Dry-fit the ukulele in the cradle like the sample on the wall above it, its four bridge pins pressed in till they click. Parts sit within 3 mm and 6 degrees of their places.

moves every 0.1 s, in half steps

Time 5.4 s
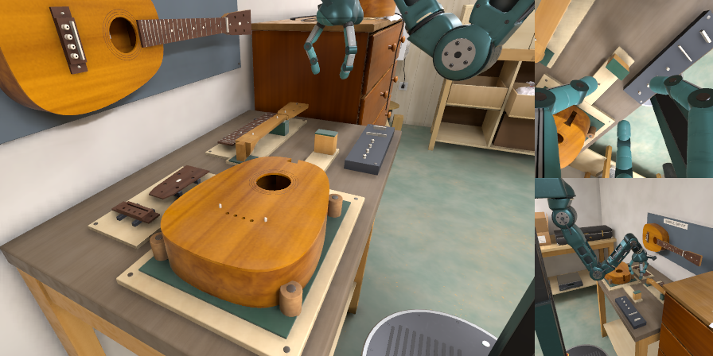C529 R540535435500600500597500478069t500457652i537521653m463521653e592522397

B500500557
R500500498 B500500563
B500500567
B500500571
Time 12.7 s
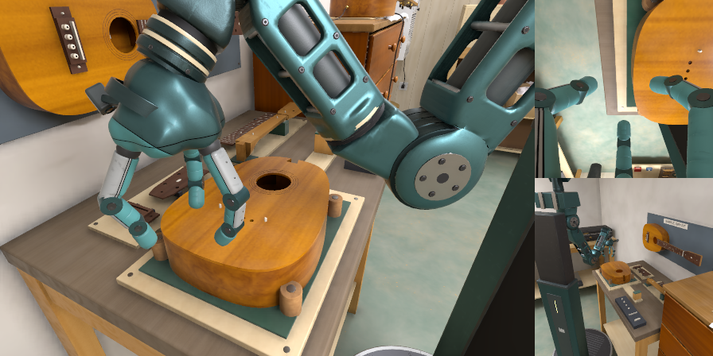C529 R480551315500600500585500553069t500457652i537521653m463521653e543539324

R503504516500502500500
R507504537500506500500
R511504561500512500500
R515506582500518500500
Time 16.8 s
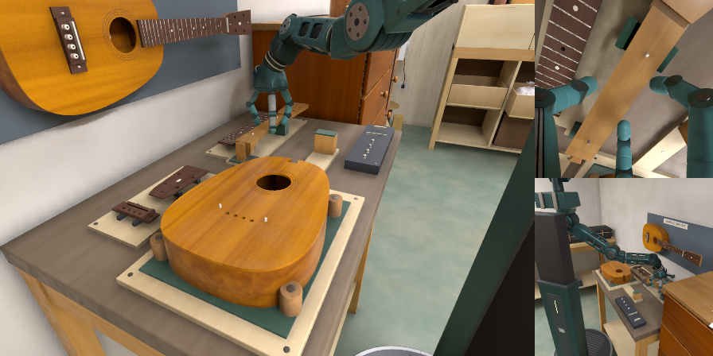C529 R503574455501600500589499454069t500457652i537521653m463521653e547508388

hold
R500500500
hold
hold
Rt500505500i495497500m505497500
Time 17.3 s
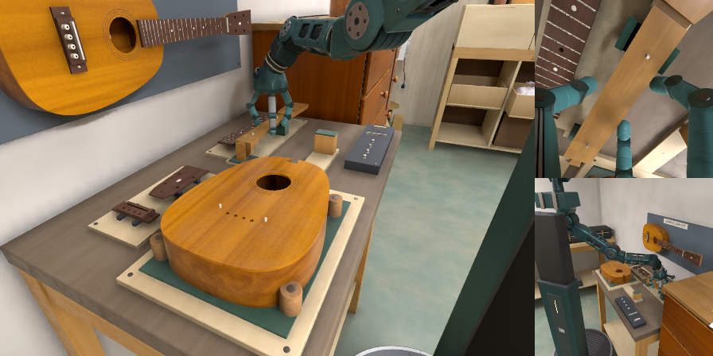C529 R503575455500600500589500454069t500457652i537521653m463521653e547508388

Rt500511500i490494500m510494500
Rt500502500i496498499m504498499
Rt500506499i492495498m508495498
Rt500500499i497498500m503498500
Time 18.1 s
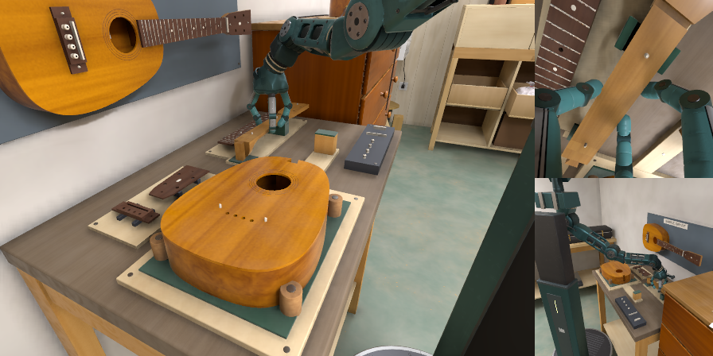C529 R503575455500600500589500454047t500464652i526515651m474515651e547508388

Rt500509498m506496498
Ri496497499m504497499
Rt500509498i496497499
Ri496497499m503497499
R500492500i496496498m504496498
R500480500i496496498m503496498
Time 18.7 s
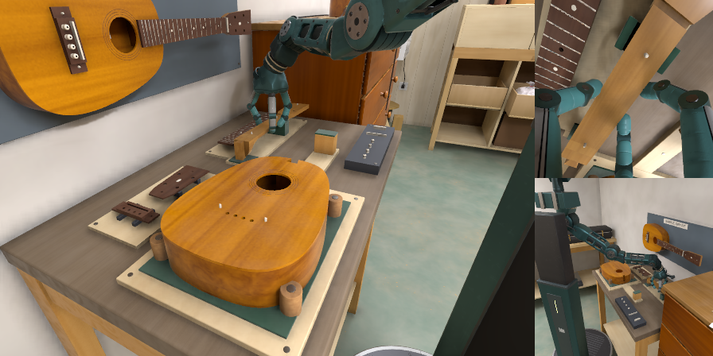C529 R503575455500600500589499454046t500463652i525514651m475515651e547508388

R502470498i497496498m503496498
R502466496i497496499m503496499
R507466491i497496499m502496499
R514468481i497495499m502496499
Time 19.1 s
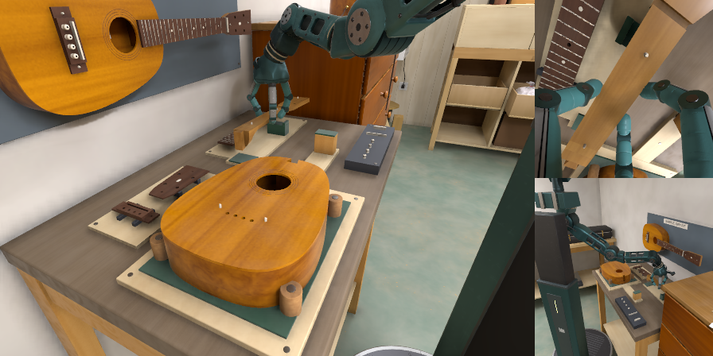C529 R504568454500600500589500454046t500463652i525514651m475514651e548511386

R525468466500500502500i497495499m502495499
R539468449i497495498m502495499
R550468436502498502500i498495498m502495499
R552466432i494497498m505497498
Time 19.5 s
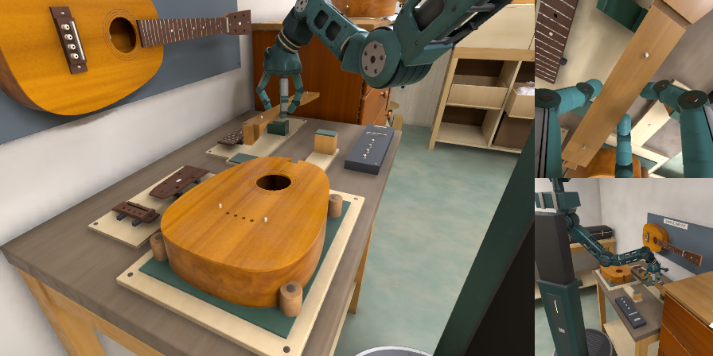C529 R512561444499600501589502455046t500463652i525514651m475514651e554523378

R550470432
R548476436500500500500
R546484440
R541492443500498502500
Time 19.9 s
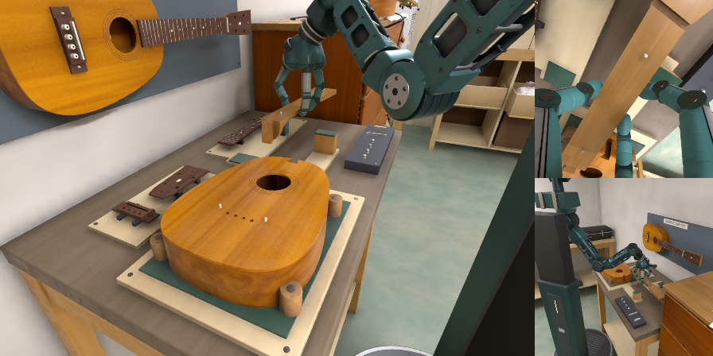C529 R523556430498600502589503455040t500467652i522513651m477513650e560532368

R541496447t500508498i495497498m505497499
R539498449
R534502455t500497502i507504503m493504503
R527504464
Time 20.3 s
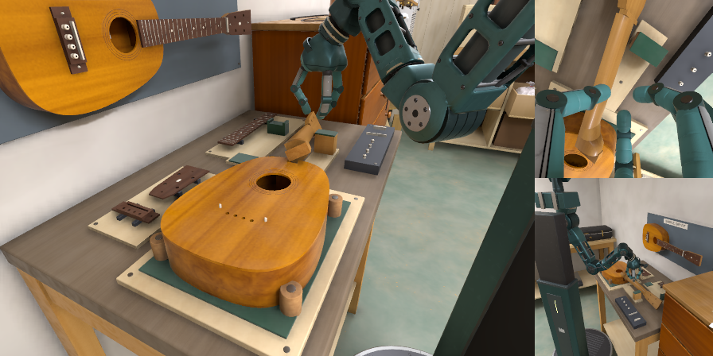C529 R531555419497600503590504456031t500473650i519511649m481511649e565537359

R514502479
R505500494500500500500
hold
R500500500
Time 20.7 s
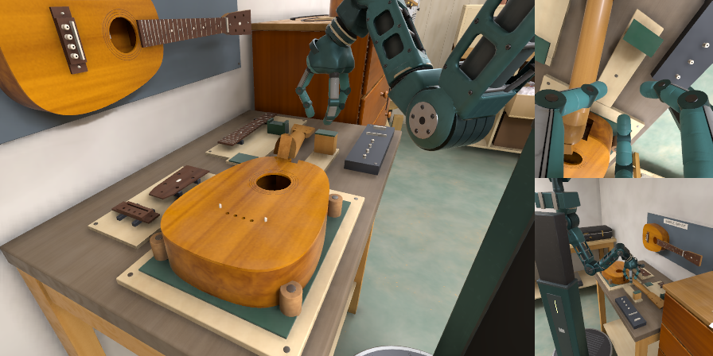C529 R533555416497600503590504456045t500469652i526515653m473516652e567538357

Rt500499500i502501500m499501500
R500504498503502510500t500494500i506503500m495503500
R500510496508504523500
R501512494511504531500
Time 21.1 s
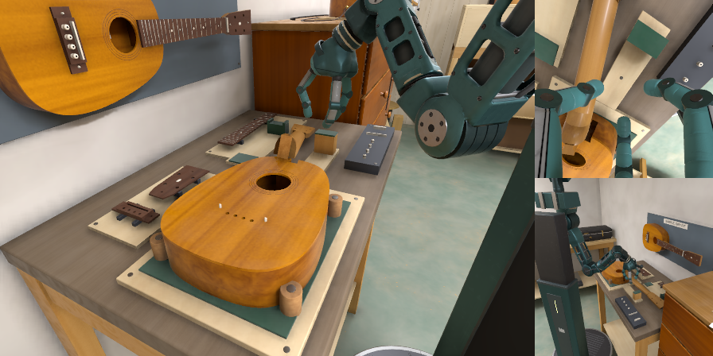C529 R533557416486599507588516455055t500464652i531518653m469518652e569540353

R501514492511504533500
R501514492511504533500
R501514494511504533500
R501514494511504535500
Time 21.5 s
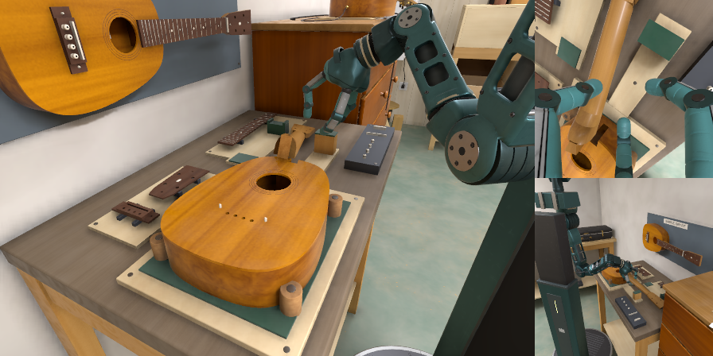C529 R532559415461591516579541455057t500463652i532519653m468518652e575544341

R499516494509506535500
R499516494509506533500
R499516494511504531500
R498516496511504533500
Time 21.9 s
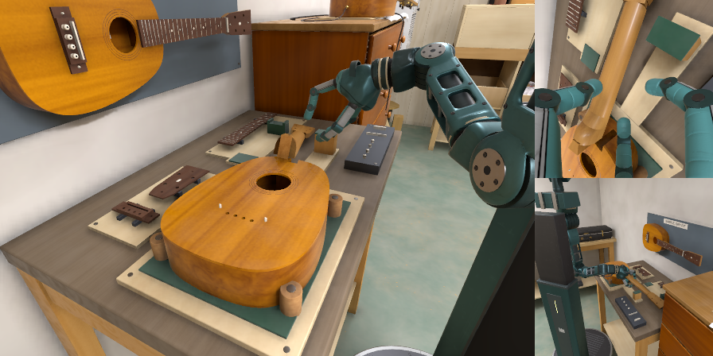C529 R531562413441577524564563456057t500463652i532519653m468518652e577546329

R498516496511504533500
R498516496511506533500
R496516498511506531500
R492522497511504531500
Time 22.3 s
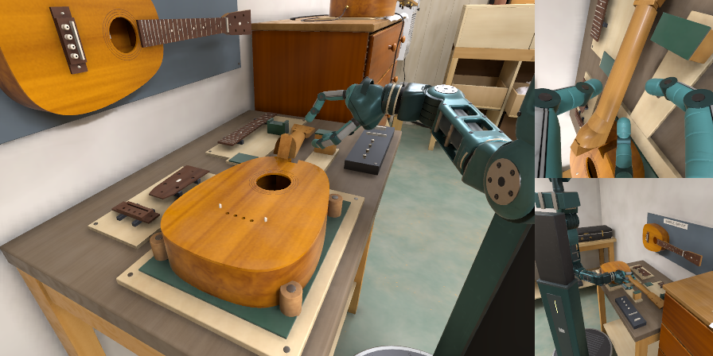C529 R530566413425558532544580460057t500463652i532519653m468518652e577546322

R488528499511504533500
R486532501509504533500
R484532503511504533500
R484530505511504531500
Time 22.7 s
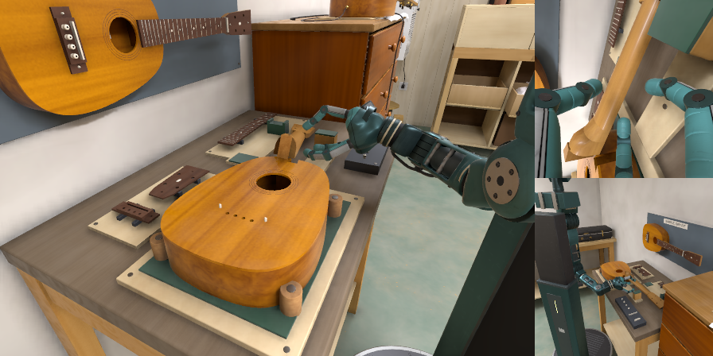C529 R526572413414534538521591466057t500463652i532519653m468518652e577546323

R486526505510504527500
R492516503507504517500
R498508502501502506500
R500502500
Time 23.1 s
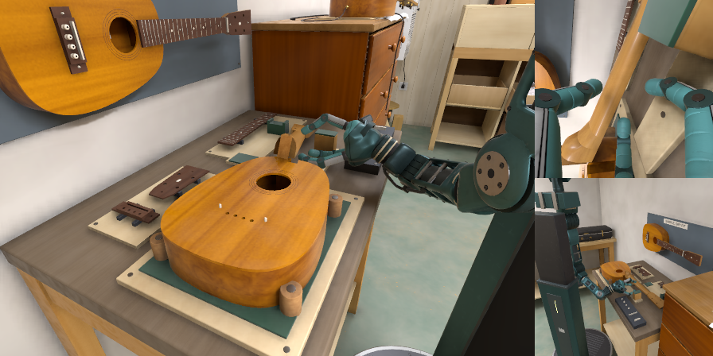C529 R525575414412524541511594469057t500463652i532519653m468518652e577546327

hold
hold
hold
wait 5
R491500505
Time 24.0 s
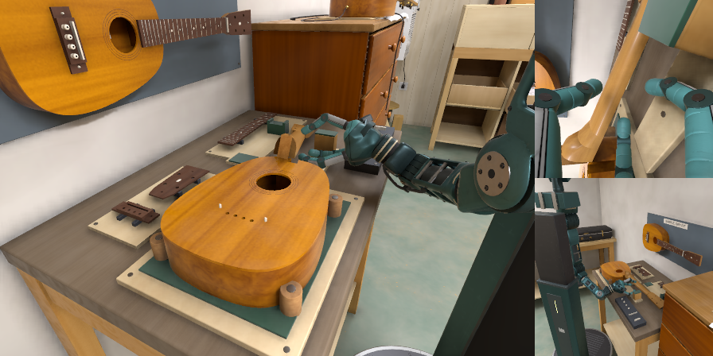C529 R525575414412524541511594468057t500463652i532519653m468518652e577546327

R483500511
R479500512
R479500510498500500500
R481498512
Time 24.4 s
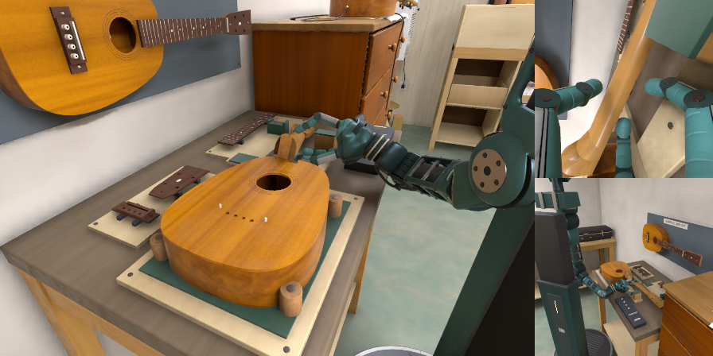C529 R521575416412524541511594468057t500463652i532519653m468518652e577546329

R481498512498502498500
R481500510
R483500509
R490500505
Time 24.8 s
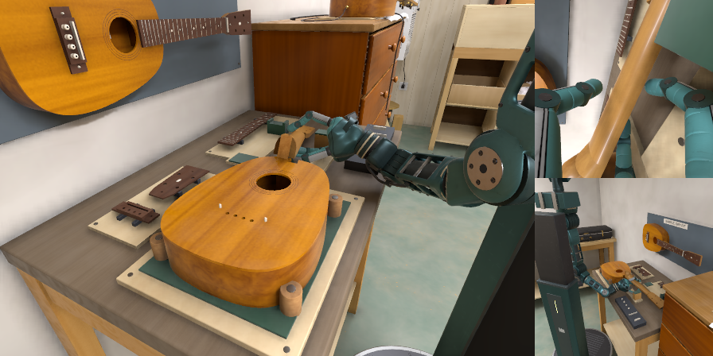C529 R517575419413525541512594467057t500463652i532519653m468518652e576545331

hold
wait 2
Rt500504500i495497500m504498500
hold
Rt500504500
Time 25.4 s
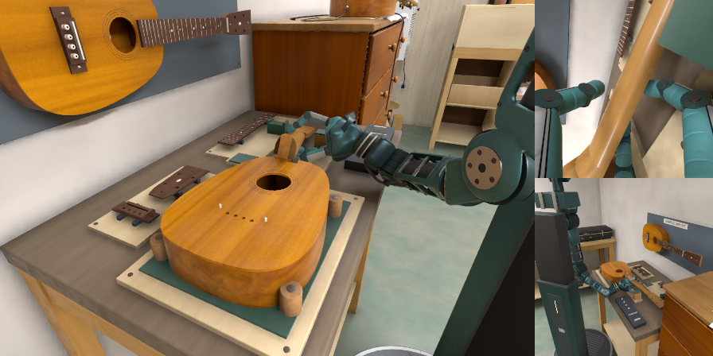C529 R516575419413525541511594467050t500466652i528516653m471517652e576545332

Rt500504500i495497500m504498500
Rt500504500i495497500m504498500
Rt500504500
Rt500504500i495497500m504498500
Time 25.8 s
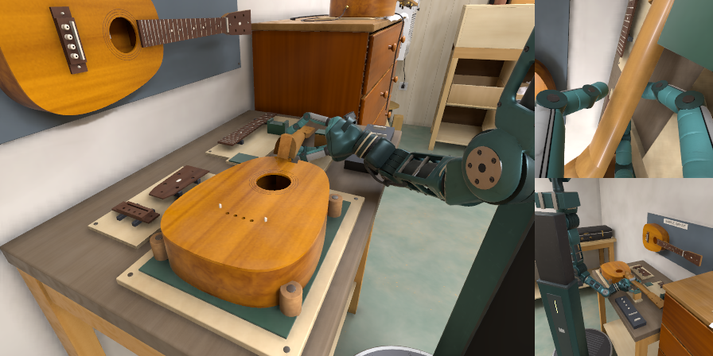C529 R516575419413525541511594467040t500471652i524514653m475515652e576545332

Rt500504500i495497500m504498500
Rt500504500i495497500
Rt500504500i495497499m504498500
Rt500504500i495497499m504498500
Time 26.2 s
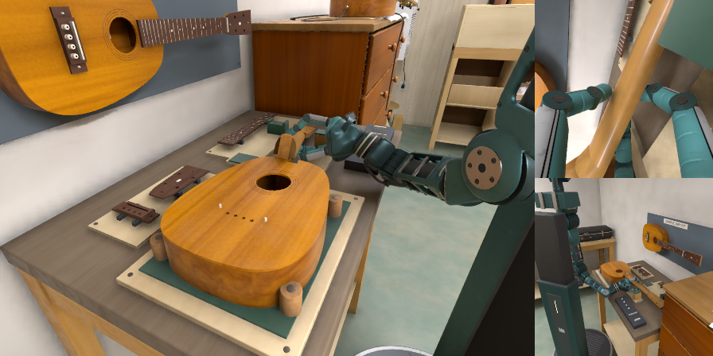C529 R516575419413525541511594467030t500476652i518510652m479512652e576545332

Rt500504500i495497500
Rt500504500m504498500
Rt500499500i496498500m504498500
Ri495497500m504498500
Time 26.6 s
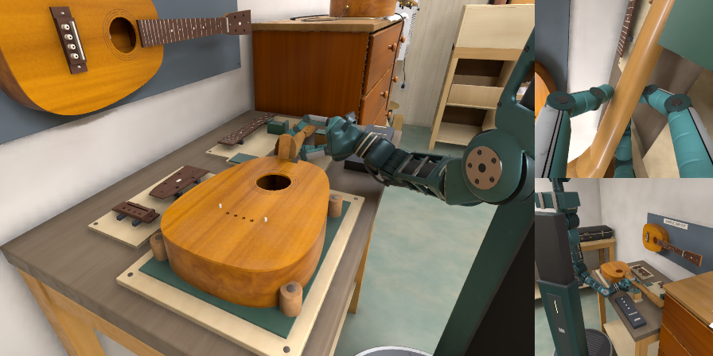C529 R516575419413525541511594467023t500477653i514508653m483510652e576545332

Ri499500500m504498500
Rm504498500
Rm504498500
Rm504497500
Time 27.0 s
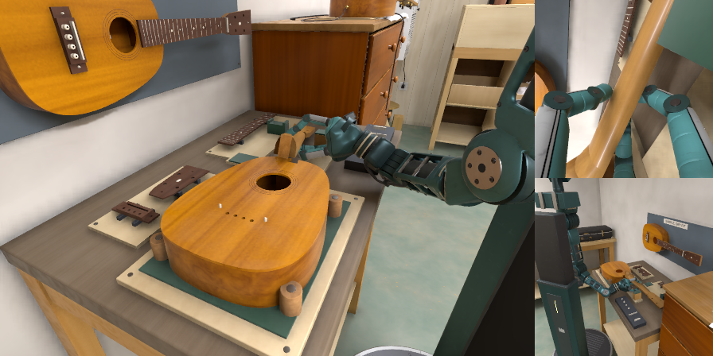C529 R516575419413525541511594467021t500476653i514508653m486508653e576545332

Rm505497500
Rm505497500
Rm505497500
Rm506497499
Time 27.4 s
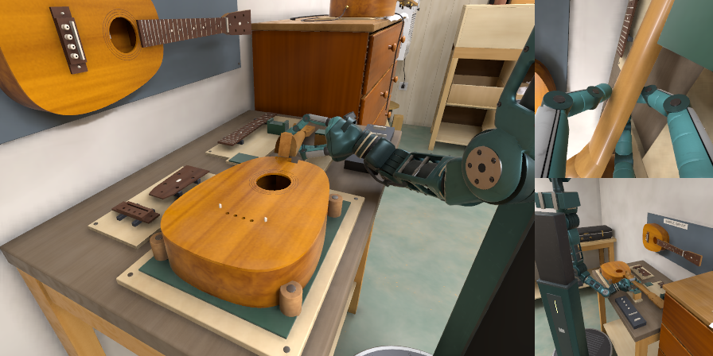C529 R516575419413525541511594467019t500475653i514508653m490506654e576545332

Rm506496499
Rt500504499i496497498m505497497
Rt500508497i490494495m509495494
Rt500512495i486492492m513492490
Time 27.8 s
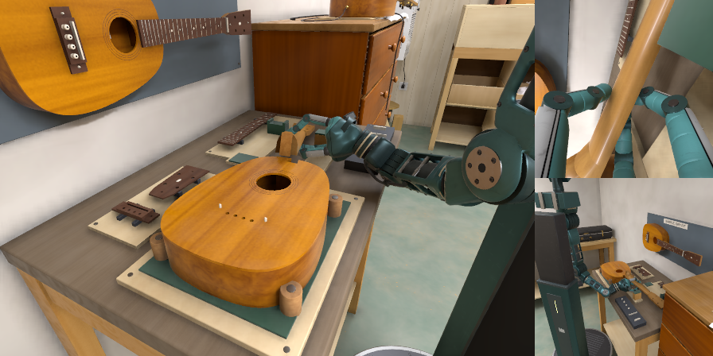C529 R516575419413525541511594467012t500475653i509505651m493504652e576545332

Rt500512495i488493493m514492491
Rt500513495i492495496
Ri492495495m512493493
Rt500512495
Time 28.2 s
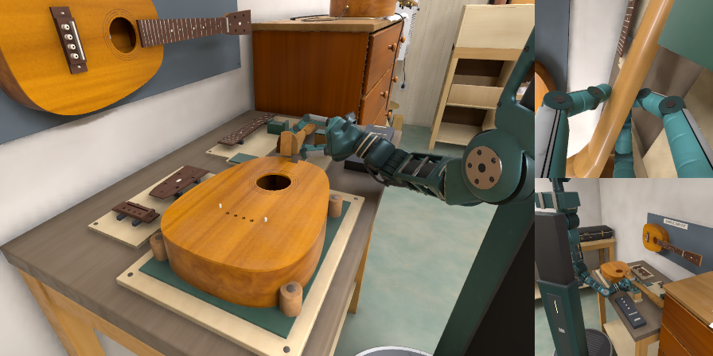C529 R516575419413525541511594467009t500476652i507504650m494503652e576545332

hold
hold
R500486504499500488500
R497474508498502476500
R497476508497504470500
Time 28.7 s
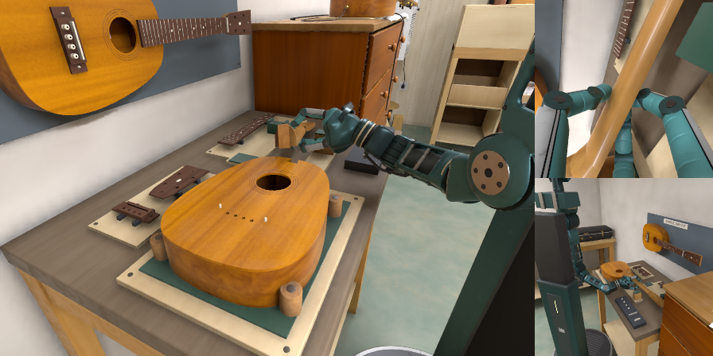C529 R516572420417536542522591466009t500476652i507504650m494503652e577546329

R499482508495502467500
R501486510493502465500
R501492510493502463500
R499494510493502463500
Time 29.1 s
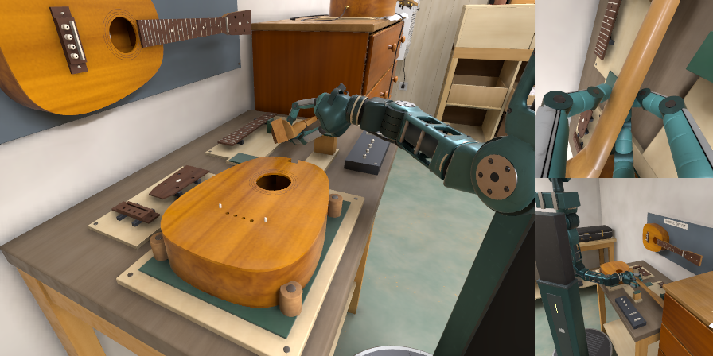C529 R516570422430559541545580461009t500476652i507504650m494503652e577546327

R499494510493502465500
R501496512493502465500
R501496512491500463500
R501498512491500463500
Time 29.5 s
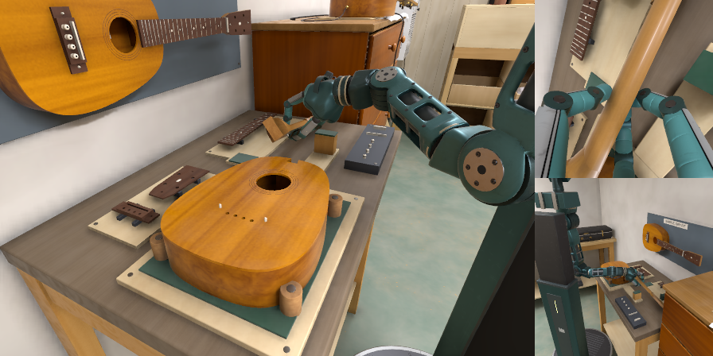C529 R517569425449578537565563457009t500476652i507504650m495503652e575545332

R503500514491502463500
R505504514491504463500
R507504517491504465500
R507506517489502465500
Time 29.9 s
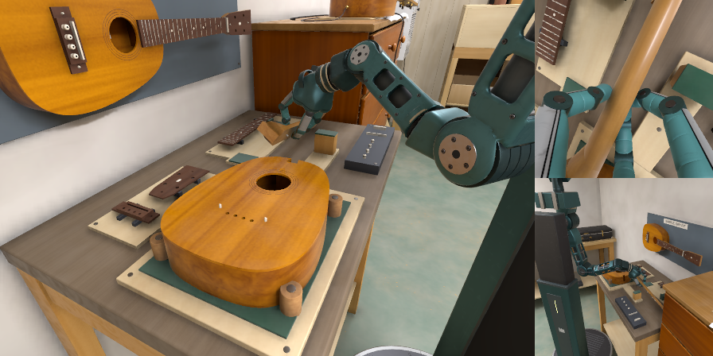C529 R518571428473591532578540451009t500476652i507504650m495503652e571544341

R507508517489502463500
R505508516489502463500
R505510514489502465500
R505510512491502465500
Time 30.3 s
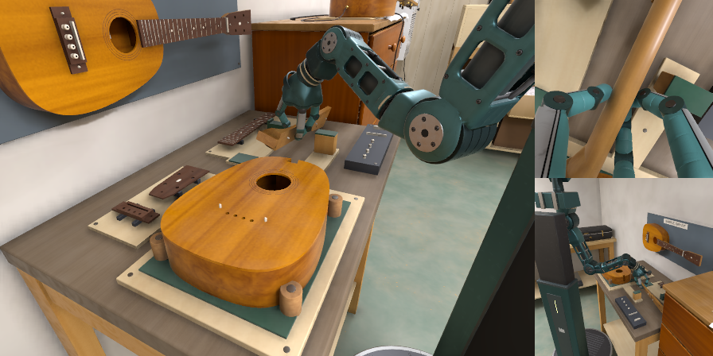C529 R520573431500597524584513448009t500476652i507504649m495503652e564540351

R505512512491502463500
R503514512489502465500
R503516510489502465500
R503518508489502465500
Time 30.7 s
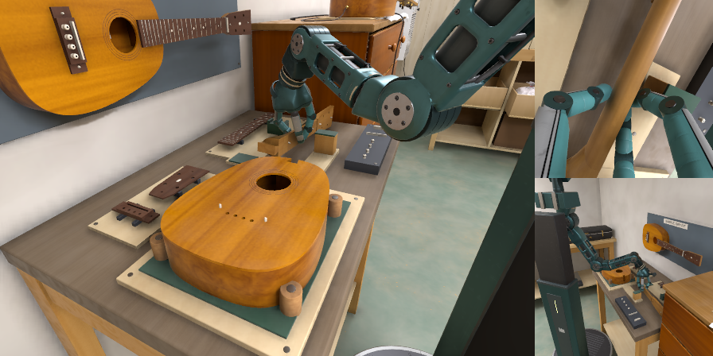C529 R522577434527595516583485447009t500476652i507504649m495503652e556535359

R503518508489504467500
R501520506489504467500
R502518504489502469500
R502510502494500481500
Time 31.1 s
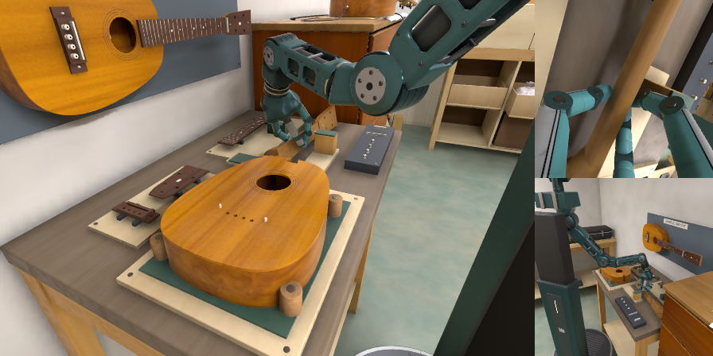C529 R523581435549587507576461447009t500476652i507504649m495503652e547528367

hold
hold
hold
R500500500
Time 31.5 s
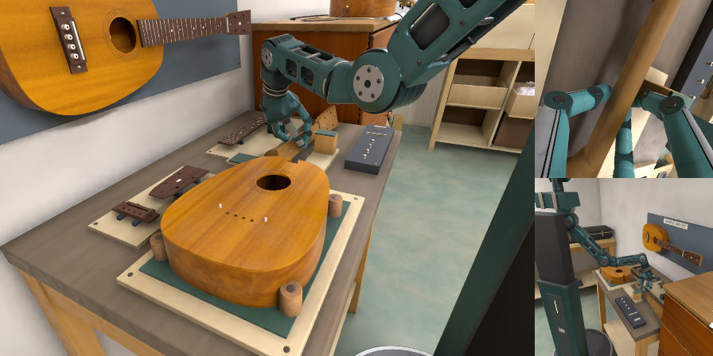C529 R523581435549587507576461447009t500476652i507504649m495503652e546527368

hold
hold
R498502500502500500500
R498506498504500498500
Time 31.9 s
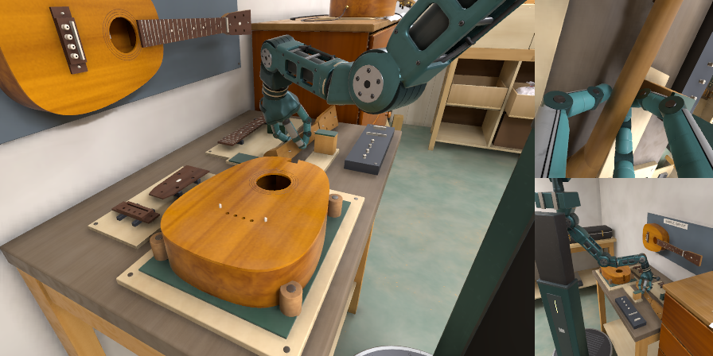C529 R523581435550586508576462447009t500476652i507504649m495503652e546527367

R500510496
R500510498502500498500
hold
hold
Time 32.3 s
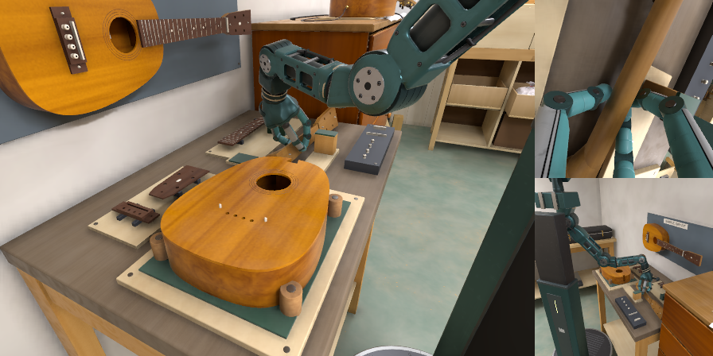C529 R523583435551586509575461447009t500476652i507504649m495503652e546527367

hold
R500500500500500502500t500509496i496498497m508495494
R498500500500500504500t500498499i510505502m492504500
R498498500499500506500t500486500i525514503m474515501
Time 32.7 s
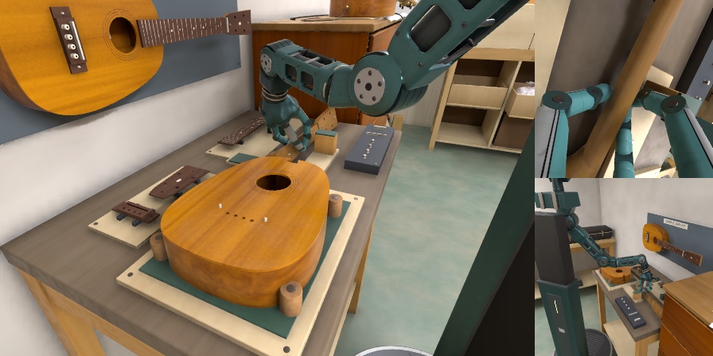C529 R523583435549587509576463447014t500474652i510506650m492504651e546528366

R498498500499500506500t500482500i527515503m469518501
R500500502499502506500t500483501i524514502m472516501
R500500502499502506500t500492500m485508500
R500500502497500508500t500494501i506504500
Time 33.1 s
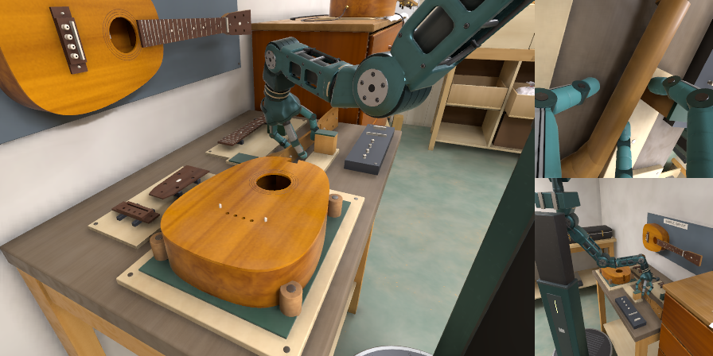C529 R522582435544589508577467446067t500459652i536521653m463522652e548528366

R498500502497500512500m499501500
R498498504497500514500t500496500
R499494506497500514500t500497500
R501492508499500514500t500499500
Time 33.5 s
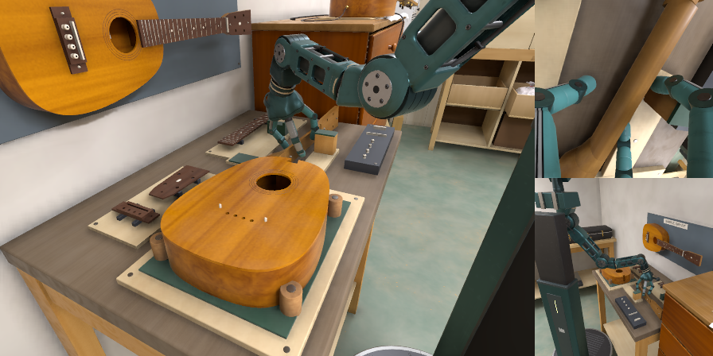C529 R522582436535593506580473447071t500455652i537522653m462522652e550529367

R503492508499500514500t500502500
R501494506497500512500
R499494506497500512500
R499492508497500514500
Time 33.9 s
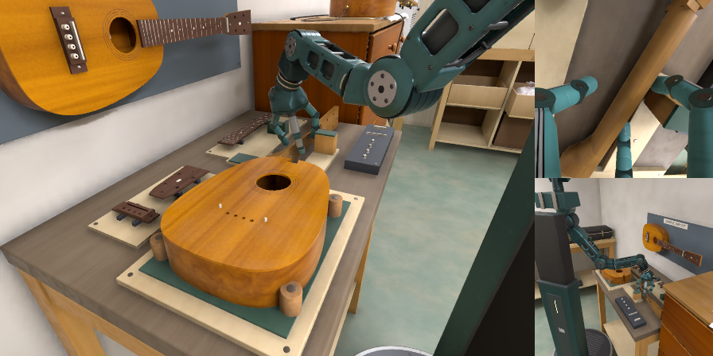C529 R522580438526597505583481447070t500456653i537522653m462522652e553529368

R501492508497500514500
R501492508499500514500
R499492506499500514500
R501494506497502514500
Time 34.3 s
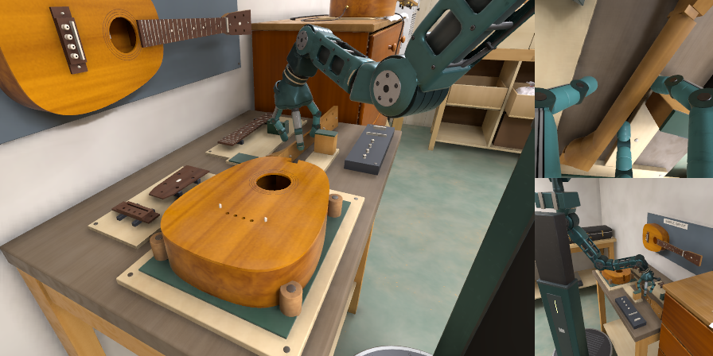C529 R522579439515599503584489447070t500457653i537522653m462522652e555530369

R501492508497502514500
R499492508497500514500
R499492508499500514500
R501496506499500514500
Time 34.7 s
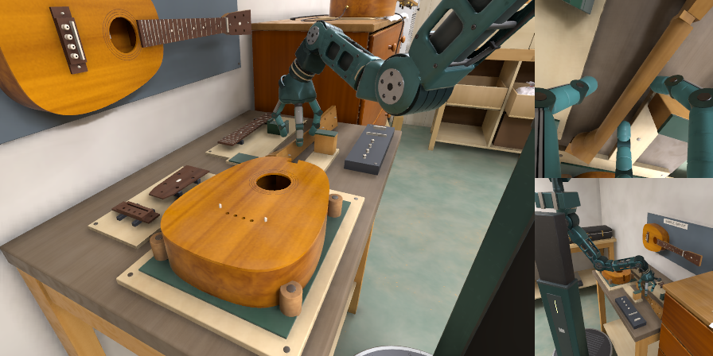C529 R521577441505600501585497447070t500457653i537522653m462522652e558529370

R501498506497500512500
R497500508497500508500
R491500509
R489500507
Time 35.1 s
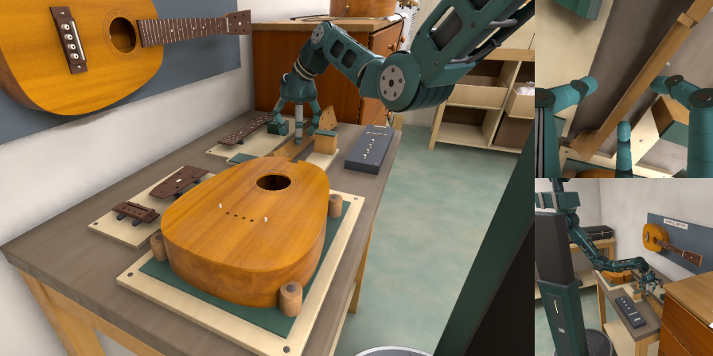C529 R520577443500600500585500447070t500457653i537522653m462522652e559529372

R489500507
R491500507
R491500507
R491500507
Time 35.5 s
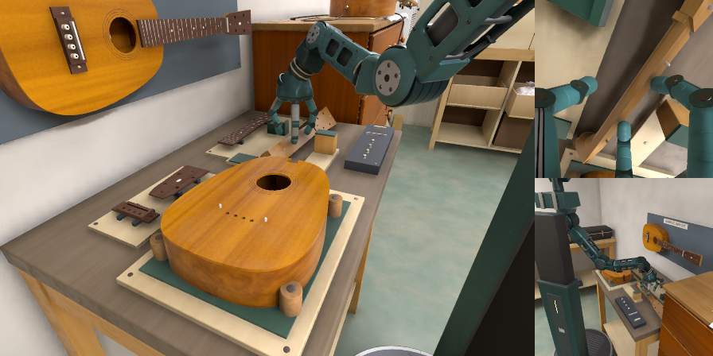C529 R518577444500600500585500447070t500457653i538522653m462522652e557527374

R491498507
R493492505
R496488504
R500486502498502502500
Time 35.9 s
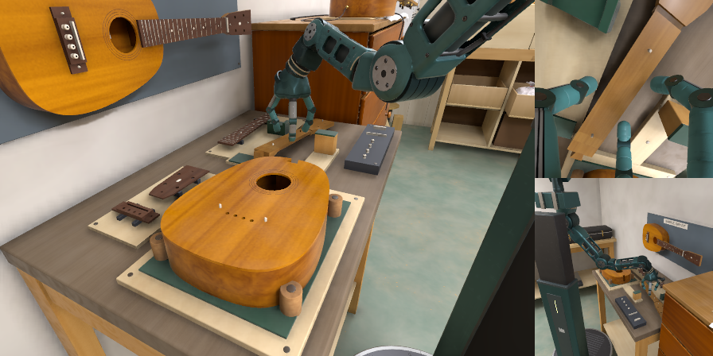C529 R517575445500600500585500447070t500457653i538522653m462522652e557525375

R504488504496504504500
R511492507491504507500
R515496507489506507500
R512498505491504505500
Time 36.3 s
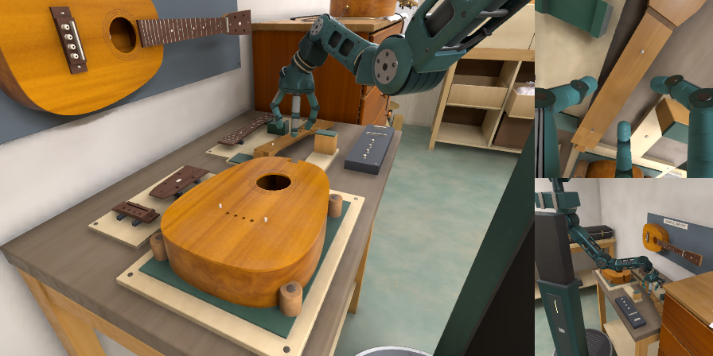C529 R519574447495600493583500444070t500457653i538522653m462522652e558524378

hold
hold
hold
hold
